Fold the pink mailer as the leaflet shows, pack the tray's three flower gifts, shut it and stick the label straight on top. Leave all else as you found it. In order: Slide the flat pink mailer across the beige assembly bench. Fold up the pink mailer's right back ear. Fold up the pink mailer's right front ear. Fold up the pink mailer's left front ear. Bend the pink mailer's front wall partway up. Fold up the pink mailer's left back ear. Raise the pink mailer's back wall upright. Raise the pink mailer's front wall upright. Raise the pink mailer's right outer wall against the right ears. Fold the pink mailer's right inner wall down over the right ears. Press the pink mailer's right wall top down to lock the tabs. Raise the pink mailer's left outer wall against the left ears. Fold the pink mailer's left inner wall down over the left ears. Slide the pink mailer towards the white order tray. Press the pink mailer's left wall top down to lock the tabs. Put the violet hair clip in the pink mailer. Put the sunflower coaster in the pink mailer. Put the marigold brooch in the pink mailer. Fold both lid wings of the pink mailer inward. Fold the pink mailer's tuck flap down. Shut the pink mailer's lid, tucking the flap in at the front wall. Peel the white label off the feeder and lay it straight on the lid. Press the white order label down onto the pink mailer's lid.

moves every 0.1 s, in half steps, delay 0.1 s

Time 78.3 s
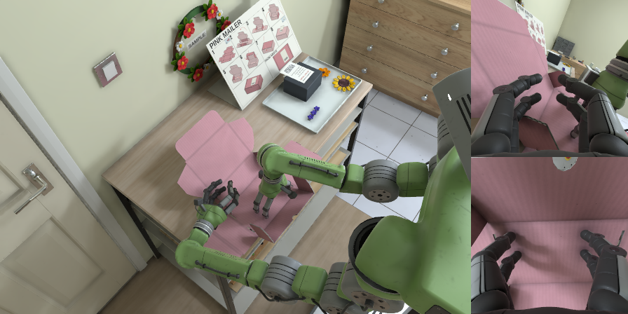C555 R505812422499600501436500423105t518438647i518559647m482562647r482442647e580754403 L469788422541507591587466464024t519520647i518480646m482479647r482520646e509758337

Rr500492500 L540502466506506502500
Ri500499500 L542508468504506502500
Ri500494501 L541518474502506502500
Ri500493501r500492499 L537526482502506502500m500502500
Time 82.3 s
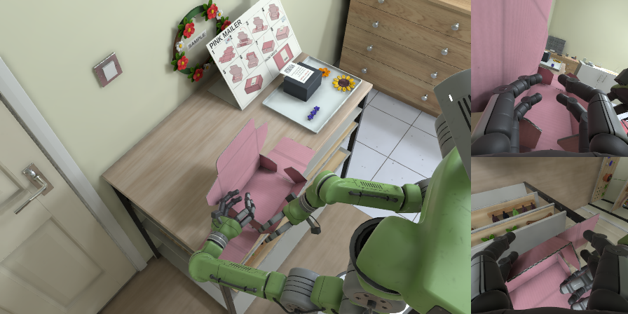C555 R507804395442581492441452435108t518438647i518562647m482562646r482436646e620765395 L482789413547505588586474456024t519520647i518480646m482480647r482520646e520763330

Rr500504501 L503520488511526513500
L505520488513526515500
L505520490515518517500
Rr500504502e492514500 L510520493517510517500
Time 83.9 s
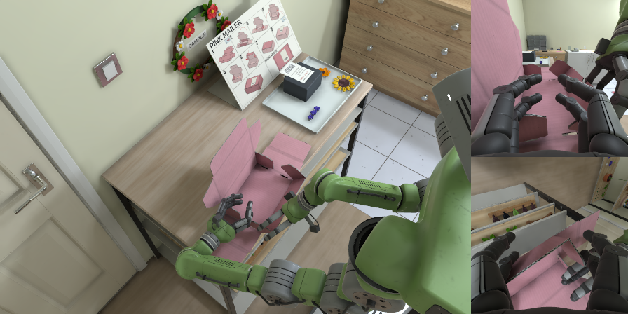C555 R507804396442581492440452436108t518438647i518562647m482562646r482438646e618765395 L482792409563505577577502437024t519520647i518480646m482480646r482519646e509759335

Rr500507502 Lr500508501
Lr500507501
hold
hold
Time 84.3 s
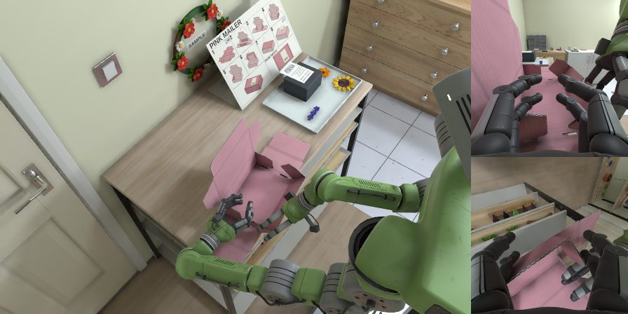C555 R507804396442581492440451436108t518438647i518562647m482562646r482439647e618765395 L482792409563505577577502437024t519520647i518480646m482480647r482520647e509759335

Rr500506502
hold
hold
Rr500506502
Lr500507500
Lm500499500
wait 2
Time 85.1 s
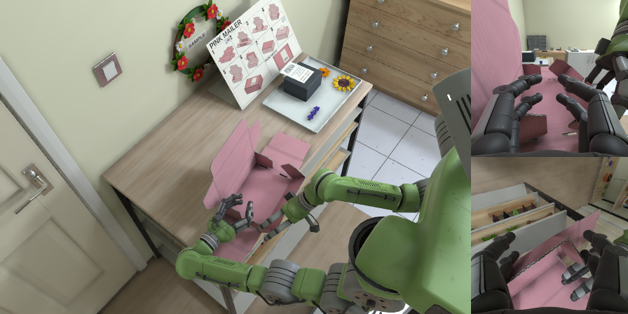C555 R507804396442581492440452436108t518438647i518562647m482562646r482438647e618765395 L482792409563505577577502437024t519520647i518480646m482480647r482520646e509759335

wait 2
Lr500507501
hold
Rr500507502
Lm500499500
Lr500507502
hold
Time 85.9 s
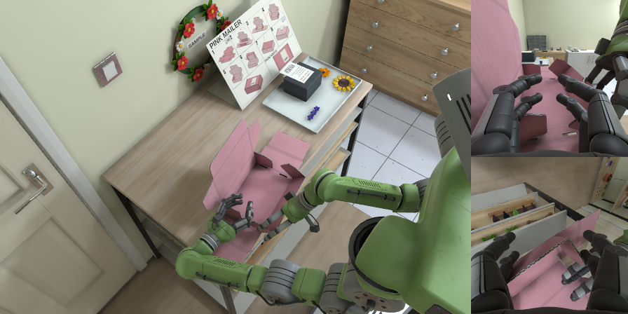C555 R507804396442581492440452436108t518438647i518562647m482562646r482438647e618765394 L482792409563505577577502437024t519520647i518480646m482480646r482520646e509759335

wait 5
Lr500505500
Lm500498501
hold
hold
hold
hold
Lm500500499
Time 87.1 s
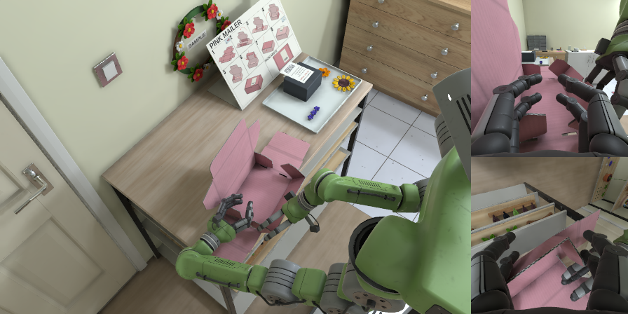C555 R507804396442581492440452436108t518438647i518562647m482562646r482438647e618765394 L483792409563505578578502437024t519520647i518480646m482480646r482520646e509759335

hold
hold
hold
Rr500507501
Lm500500501
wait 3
Rr500505502 Lm500499500r500507501
Rr500504502
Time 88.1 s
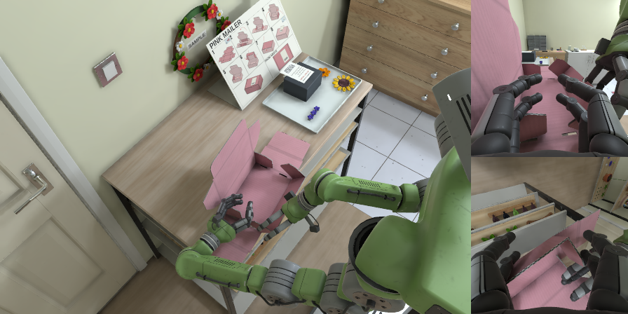C555 R507804396442581492440452436108t518438647i518562647m482562646r482438647e618765395 L482792409563505578578502437024t519520647i518480646m482480647r482520647e509759335

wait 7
Lm500499499
hold
Rr500507502
Lm500498500
hold
Lm500498501
hold
hold
Lr500507502
hold
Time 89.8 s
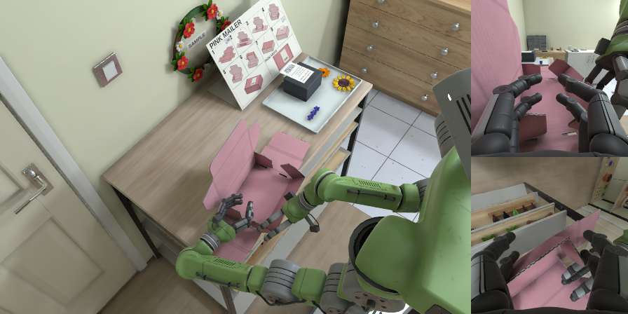C555 R507804396442581492440452436108t518438647i518562647m482562646r482438647e618765395 L483792409563505578578502437024t519520647i518480646m482479647r482520647e509759335

hold
hold
Lr500506500
hold
hold
hold
hold
Lm500500501
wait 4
Lm500500499r500506500
Rr500507501
hold
hold
Lr500507501
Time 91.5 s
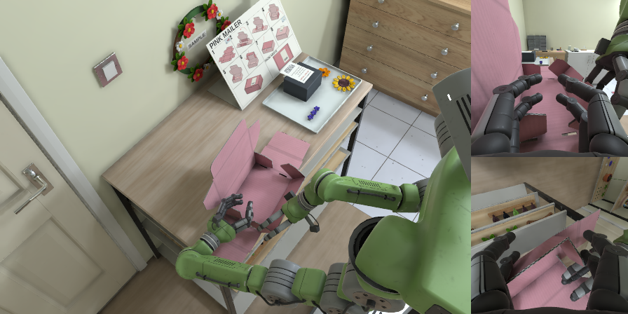C555 R507804396442581492440452436108t518438647i518562647m482562646r482438647e618765395 L482792409563505577577502437024t519520647i518480646m482481646r482520647e509759335

Rr500505502
Rr500504502 Lr500507502
Lm500498500
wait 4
Lm500498501
hold
hold
Lm500499500r500505500
hold
hold
hold
Lm500499500r500506501
Rr500507502 Lm500500501
Lm500500501
Lm500501500
Lm500500499
